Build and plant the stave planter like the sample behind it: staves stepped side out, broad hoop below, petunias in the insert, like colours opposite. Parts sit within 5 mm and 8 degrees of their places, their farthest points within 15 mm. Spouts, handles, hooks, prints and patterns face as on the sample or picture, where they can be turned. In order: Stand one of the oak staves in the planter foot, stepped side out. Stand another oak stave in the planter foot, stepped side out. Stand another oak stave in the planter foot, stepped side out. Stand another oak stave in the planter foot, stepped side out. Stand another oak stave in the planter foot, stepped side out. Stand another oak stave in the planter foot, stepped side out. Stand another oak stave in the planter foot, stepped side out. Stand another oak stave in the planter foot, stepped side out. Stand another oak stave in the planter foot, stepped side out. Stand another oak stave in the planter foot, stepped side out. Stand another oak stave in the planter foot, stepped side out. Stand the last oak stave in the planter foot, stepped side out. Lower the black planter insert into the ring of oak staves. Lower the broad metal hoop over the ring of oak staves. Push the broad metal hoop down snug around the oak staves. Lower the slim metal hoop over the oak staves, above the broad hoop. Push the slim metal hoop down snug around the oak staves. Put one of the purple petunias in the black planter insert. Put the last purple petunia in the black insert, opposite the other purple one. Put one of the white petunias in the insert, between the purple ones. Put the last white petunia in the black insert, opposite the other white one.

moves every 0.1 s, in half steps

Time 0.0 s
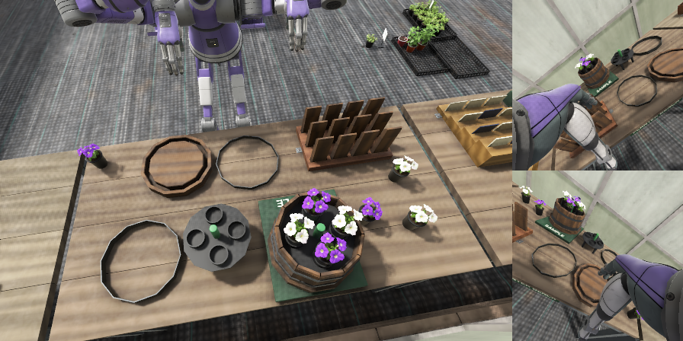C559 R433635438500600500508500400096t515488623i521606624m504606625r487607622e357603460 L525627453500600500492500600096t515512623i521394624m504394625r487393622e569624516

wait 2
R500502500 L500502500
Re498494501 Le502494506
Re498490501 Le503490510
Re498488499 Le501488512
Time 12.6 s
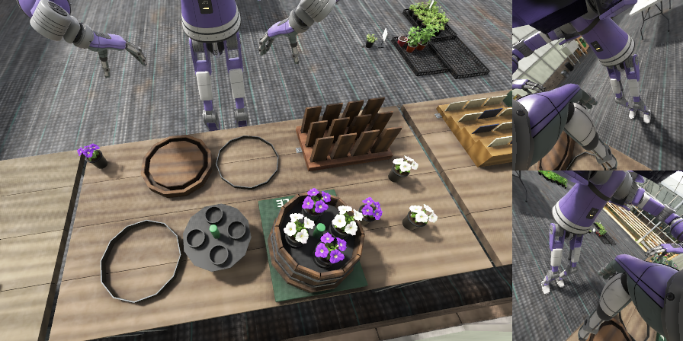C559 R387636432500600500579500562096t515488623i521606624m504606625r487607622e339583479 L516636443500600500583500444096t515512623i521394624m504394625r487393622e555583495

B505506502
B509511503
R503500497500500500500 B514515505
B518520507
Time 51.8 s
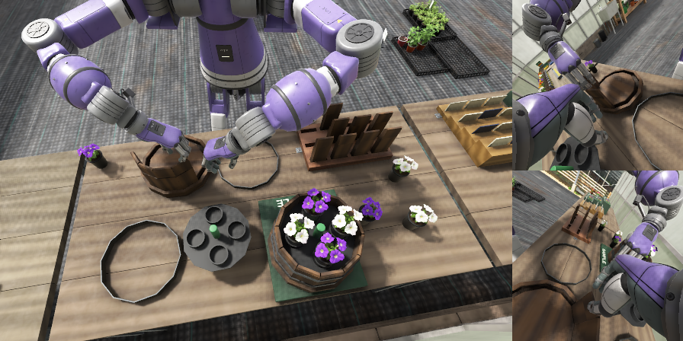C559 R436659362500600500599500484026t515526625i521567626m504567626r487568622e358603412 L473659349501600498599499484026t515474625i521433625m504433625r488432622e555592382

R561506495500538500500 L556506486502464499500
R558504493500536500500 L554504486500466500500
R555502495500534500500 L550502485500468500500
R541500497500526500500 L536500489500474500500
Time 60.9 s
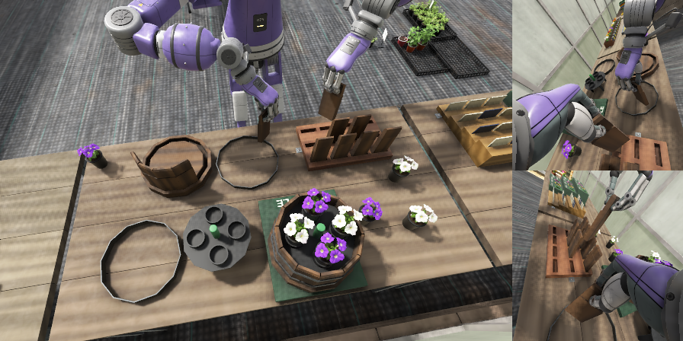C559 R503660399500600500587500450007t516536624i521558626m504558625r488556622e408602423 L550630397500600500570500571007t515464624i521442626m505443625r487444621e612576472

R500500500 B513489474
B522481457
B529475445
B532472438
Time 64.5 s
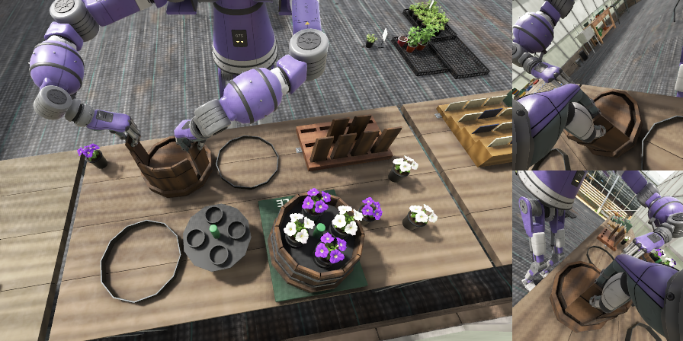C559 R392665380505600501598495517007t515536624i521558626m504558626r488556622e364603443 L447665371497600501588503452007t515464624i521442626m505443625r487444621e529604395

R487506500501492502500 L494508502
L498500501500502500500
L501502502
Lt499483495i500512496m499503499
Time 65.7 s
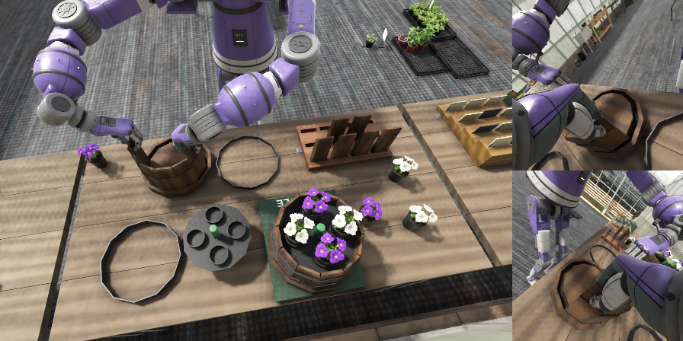C559 R393669378503600500598497521007t515536624i521558626m504558626r488556622e366605440 L444669370498600500587502452007t515465625i522443626m503443625r487444622e525607396

R500530500 L500530500
R500530500 L500530500
R500520500 L501522502
R500506500t499516494m500497498 L500506500
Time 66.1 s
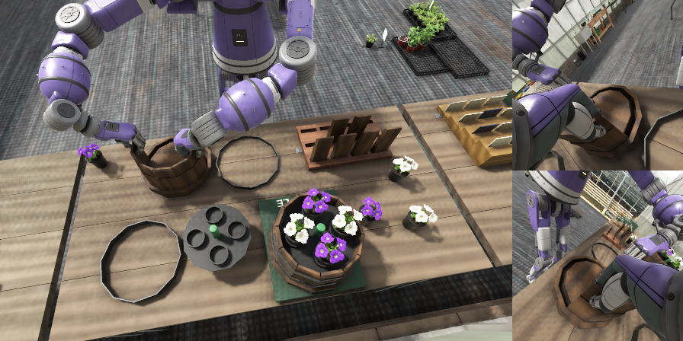C559 R393674378503600500598497521007t515536624i521558626m504558626r488556621e367607439 L444673370497600500587502452007t515465625i522443626m503443625r487444622e523610396

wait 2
Rt499512496i499492497m500498499r500497499 L500502500t500487495i499508497m500502499
R500500500t500504499i500497499m500499500r500499500 L500500500t500495499i500503499m500501500r500501500
Rt500499500i500501500m500501500r500501500 Lt500501500i500499500m500499500r500499500
Rt500499500i500501500r500502500 Lt500501500i500499500m500498500r500498500
R498498501t500499500i500502500m500502500r500502500 L500498500t500501500i500498500m500498500r500498500
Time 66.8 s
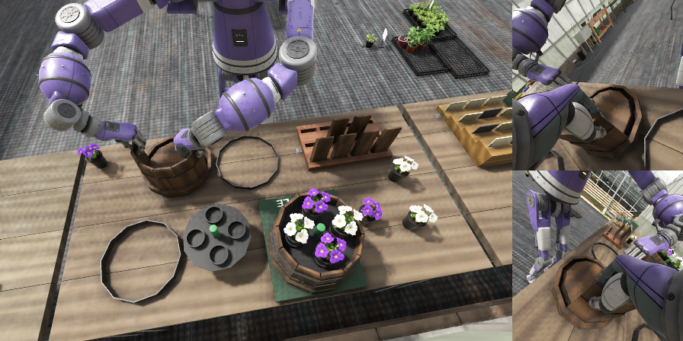C559 R393674378503600500598497521011t515534624i521560626m504559625r487557622e367607439 L444674370497600500587502452011t515467625i522441626m503441625r487442622e523610396

R498492501t500498500i500502500m500503500r500503500 L500492500t500502500i500498500m500497500r500497500
R500474500t500495500i500506500m500506500r500507500 L500474500t500505500i500494500m500494500r500494500
R504456499500502500500t500493500i500507500m500507500r500510500 L502458499500498500500t500507499i500492499m500492500r500491500
R515442496500512500500 L513446500500490500500i499494499e531462493
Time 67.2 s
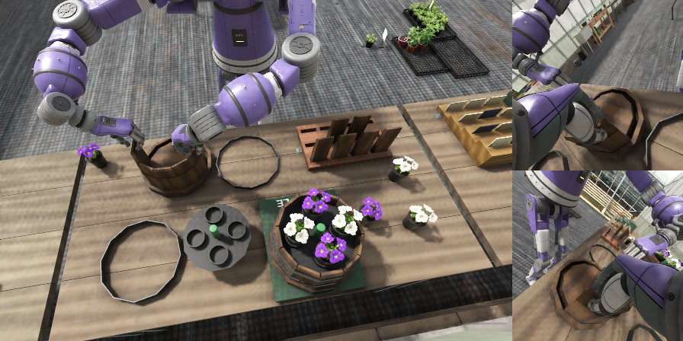C559 R393667378503600500598497519023t515528625i521566626m504565625r487566622e366605440 L445667370497600500588502453023t515472625i522434625m503434625r487435622e525607396

R531442493500522500500i500502500m500503500r500504500 L527448498502480499500m501497500e554456493
R550456487500530500500e489478514 L543466498502470499500t500501500
R568474482500536500500 L558488498500464500500
R579486479500538500500 L568500497500462500500
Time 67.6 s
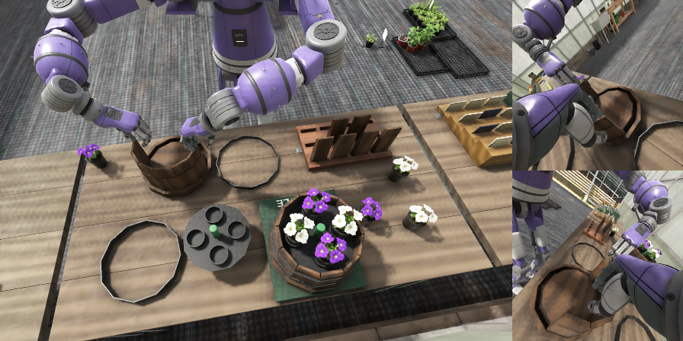C559 R405658375502600499600498495026t515527624i521567626m504567625r487568622e363601443 L455661370498600499597502475027t515474624i521433625m504433625r487432622e539599395

R583498478500538500500 L572512498500462500500
R581498478500538500500 L568512497500464500500
R572496481499536498500 L560510497500466500500e562480519
R554498486499528498500 L547508497502472499500e546480516
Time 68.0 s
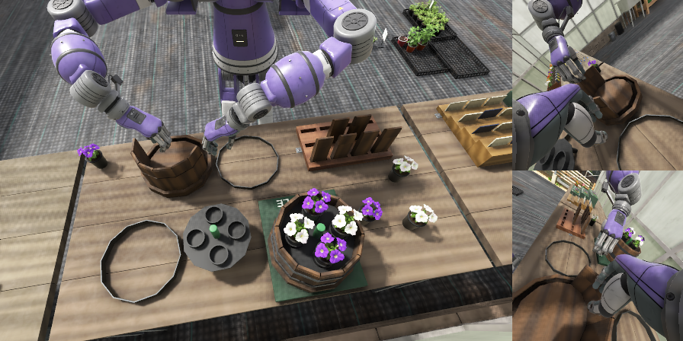C559 R422658370502600499595498469026t515526624i521567626m504567625r487568622e364601441 L469663369498600499600502501027t515474624i521433625m504433625r487432622e556596399

R533498492500518500500 L529502498502484499500e526486509
R515498496 L514502498500492500500
hold
R500502500
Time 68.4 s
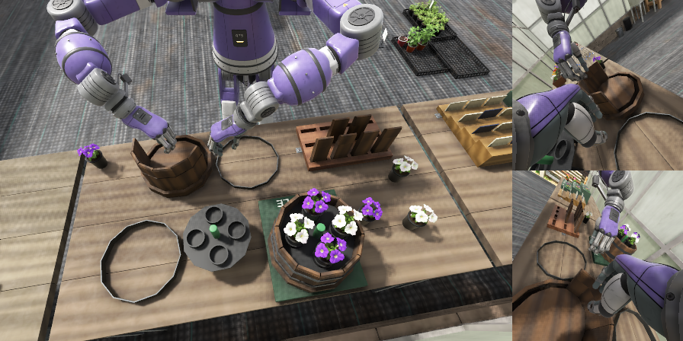C559 R425658370502600499593498463026t515526624i521567626m504567625r487568622e365600440 L472663369498600499600502507027t515474624i521433625m504433625r487432622e560594401

hold
B499500501
B496503510
B490508526
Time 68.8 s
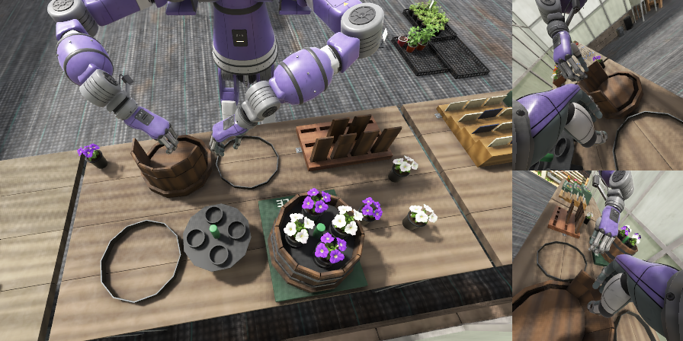C559 R428658369502600499594498465026t515526624i521567626m504567625r487568622e366600439 L474664369498600499600502509026t515474624i521433625m504433625r487432622e561594402

B483514543
L506498505 B477518556
B474520563
B474519563
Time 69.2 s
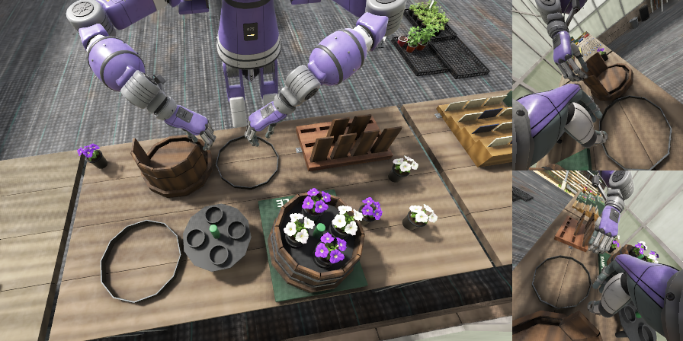C559 R457658372502600499598498482026t515526624i521567626m504567625r487568622e382600430 L503663380498600498597502526026t515474624i521433625m504433625r487432622e580594424

B476517558
B481513546
B488509530
B496504512
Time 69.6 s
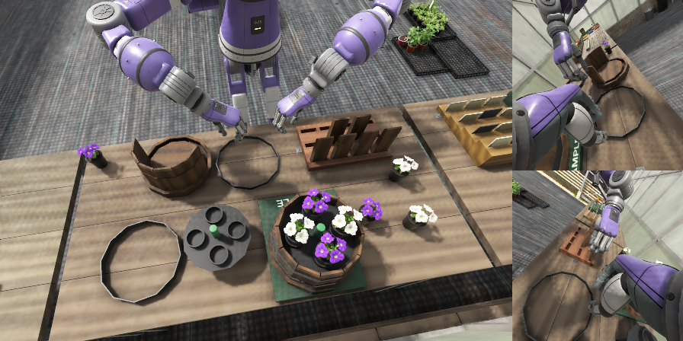C559 R476657377502600499600498494026t515526624i521567626m504567625r487568622e396600425 L521663391498600498593502537026t515474624i521433625m504433625r487432622e594594447

hold
hold
hold
hold
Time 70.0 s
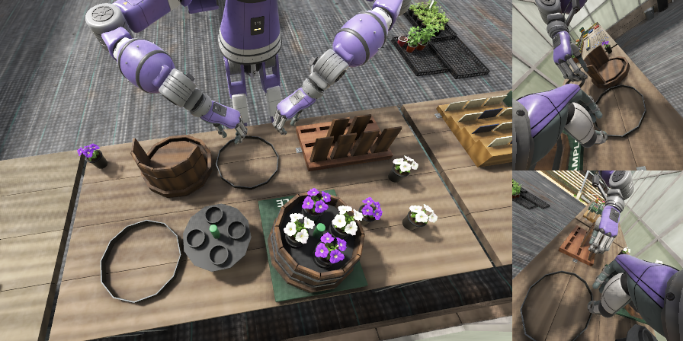C559 R475658376502600500600498494026t515526624i521567626m504567625r487568622e397600425 L520663390499600498593502537026t515474624i521433625m504433625r487432622e594594447

hold
hold
hold
hold
hold
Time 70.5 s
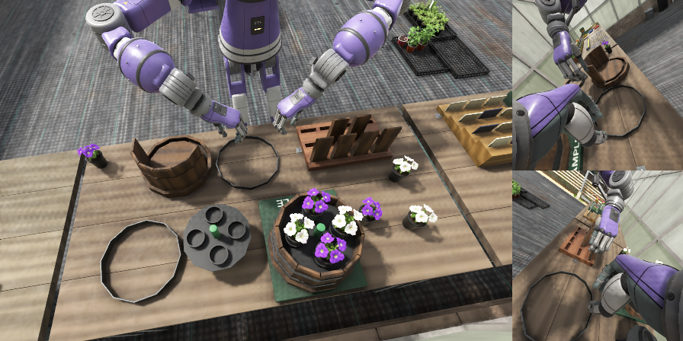C559 R475658376502600500600498494026t515526624i521567626m504567625r487568622e397600425 L520663390499600498593502537026t515474624i521433625m504433625r487432622e594594447

R517500501500508500500 L516500504500492500500
R538502501500518500500 L531498506500482500500
R559502504500528500500 L548496509500472500500
R572500504501536502500 L560494512500466500500
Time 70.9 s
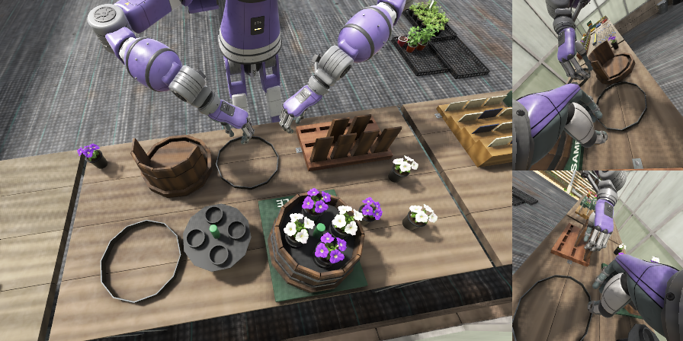C559 R483658377502600500598498482026t515526624i521567626m504567625r487568622e399600423 L526663391499600498587502549026t515474624i521433625m504433625r487432622e598592452

R578498504500538500500 L565494515500464500500e536468544
R581498506500538500500 L567492514502462499500e534468544
R583496505500538500500 L568488513502462499500e532476547
R583496505500540500500 L571490515502462499500e533486551
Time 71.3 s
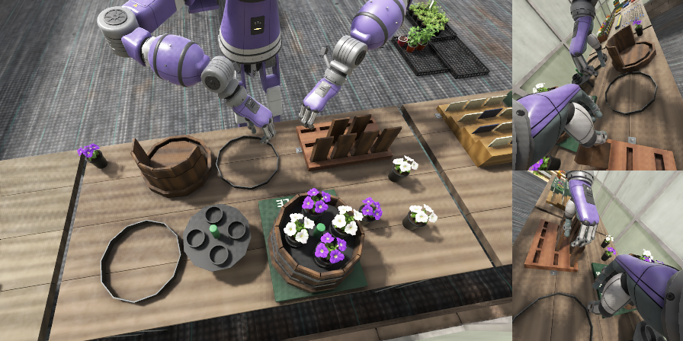C559 R500658378501600500589499455026t515526624i521567626m504567625r487568622e409599415 L541661394499600498570501571026t515474624i521433625m504433625r487432622e606586461

R587492504498540501500 L570486513500462500500e532490553
R587496506500538500500 L571490515500462500500e530496552
R587496504499538498500 L573488514502462499500
R587498504500540500500 L573490514502462499500
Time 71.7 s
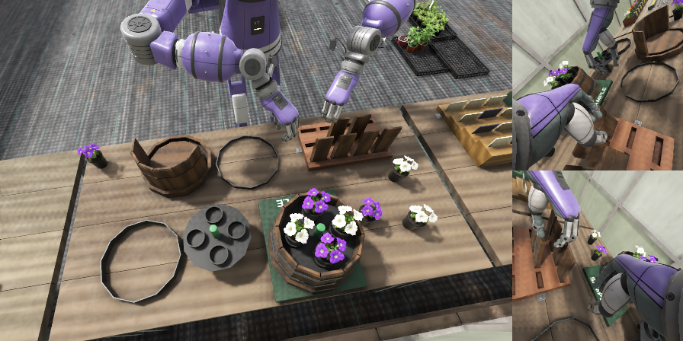C559 R519657379500600499573499431026t515526624i521567626m504567625r487568622e427600408 L557659397500600499547501588026t515474624i521433625m504433625r487432622e613585473

R583498505500538500500e598504480 L568492513500464500500
R583502505500538500500e602502485 L568496513500464500500
R578504504500538500500e602506493 L567500514502464499500
R574510503500538500500e601512502 L562504513502464499500
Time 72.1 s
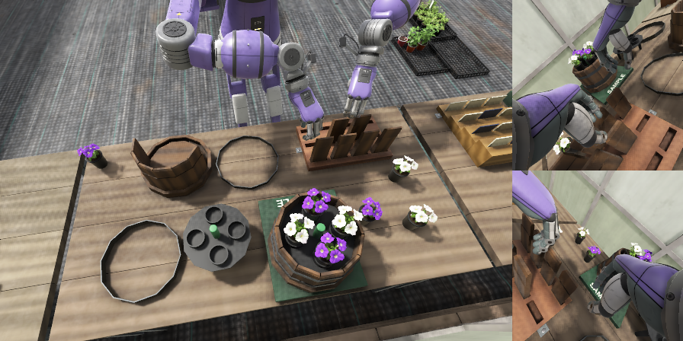C559 R537657380500600500550500413026t515526624i521567626m504567625r487568622e449601404 L572658400500600499521501598026t515474624i521433625m504433625r487432622e617586484

R568514503500538500500e596514509 L555510511500464500500
R560524505500538500500e589516514 L548520509500464500500
R551530504500536500500 L542530507502464499500
R540538501500530500500 L533536507502470499500
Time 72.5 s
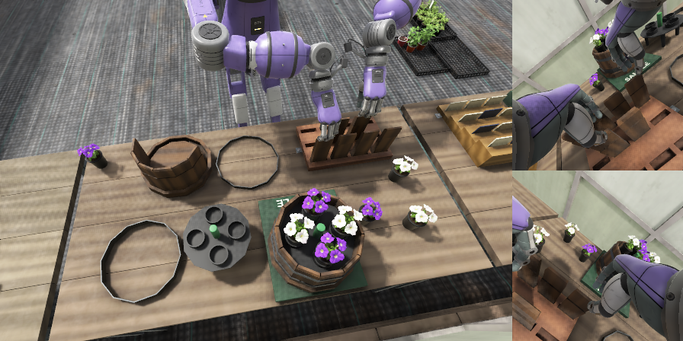C559 R550662380500600501523501403026t515526624i521567626m504567625r487568622e469605407 L583662402500600500493500600026t515474624i521433625m504433625r487432622e619589488

R523548500498518501500 L518546503500482500500
R508554500498508501500t500504500i500496500m500497500r500497500 L506554500t500497500i500502500m500502500r500503500
R501548502t500506500i500494500m500495500r500495500 L500548500499498498500t500494500i500504500m500505500r500505500
R498536501t500506500i500494500m500495500r500495500 L500534500r500505500e497508488
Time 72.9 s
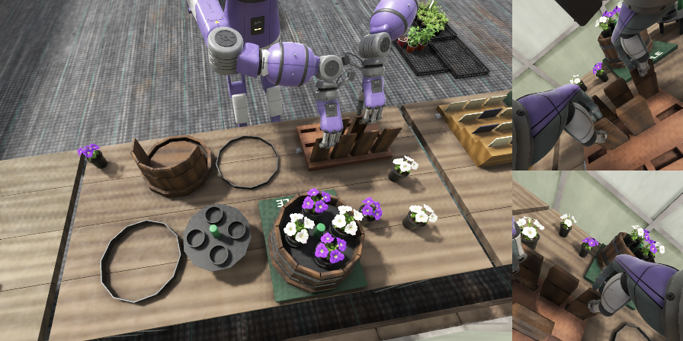C559 R553672380499600500514500401020t515529625i521564626m504565625r487565622e475611410 L585672403500600500485500599022t515472624i521435625m504435625r487435622e619594486

R498520501t500505500i500494500m500495500r500495500 L498518501t500495500i500504500m500505500r500505500
Rt500504500i500494500m500495500r500495500 L500506500t500496500i500504500m500505500r500505500
Rt500504500i500493500m500495500r500495500 Lt500496500i500504500m500505500r500505500
R500500500t499500500i500498500m500495500r500495500 Lt500495500i500504500m500505500r500506500
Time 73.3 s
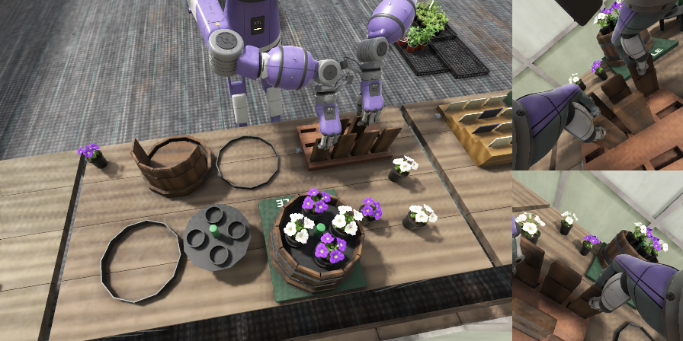C559 R553675380499600500515500401010t515533625i521558626m504559626r487559622e475612410 L585674403500600500485500599011t515466625i521440625m504441625r487441622e618594485

Rm500497500r500494500 Lt500500499i500504500m500502500r500506500
Rt500509497i499494498m500499499r500493500 Lt500500499i500504500m500500499r500501500
R500498500t502517495i499491497m500499499r500498499 L500496500i500505500
R500480500t502521493i499488496m500497498r501497499 L500478500i500500499m500501500r501502499
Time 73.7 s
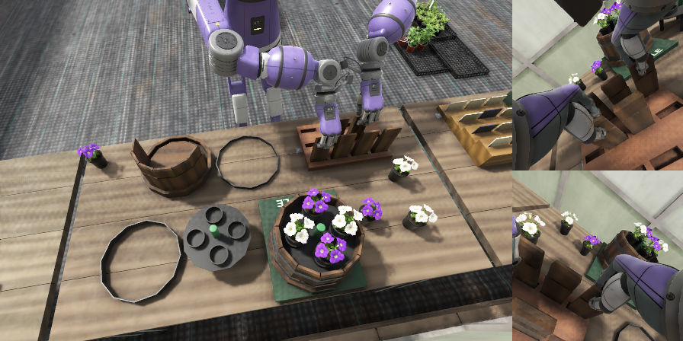C559 R553675380499600500515500401008t515533625i521556626m504557625r487555623e475612410 L585674403500600500485500599010t515468624i521443626m504442625r487444622e618594485

R498460499r501496498 L500456500t501491498i500503499m500502500
R487440498499492498500i499488495m500496498r501496499e475464484 L500434494500504500500t502485496i500506497m500504499
R470428496500484500500i499487495e452454477 L502416487500508500500t502481494i499509497m500505498r500503499
R445428491500476500500e424456474 L503404480500512500500
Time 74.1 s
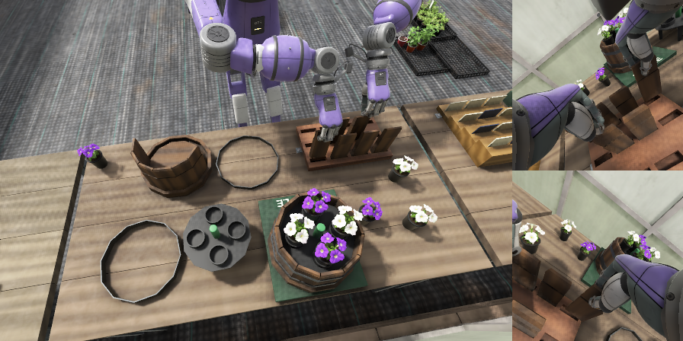C559 R550663380500600499521499402007t516534625i521556626m504556625r487555622e469605407 L586661401500600499488501599000t516457622i521447624m504446624r488446621e619589488

R428436490502472499500e404462478 L499402475502516499500i499506498
R419440488502472499500e396464485 L486400473500518500500t500505503i501501501m500501502r500502500
R414446485501472502500e394468493 L470406475500522500500t500504503i501502501m500502502
R411448486501472502500e390472503 L442422479500524500500t500502503i501503501
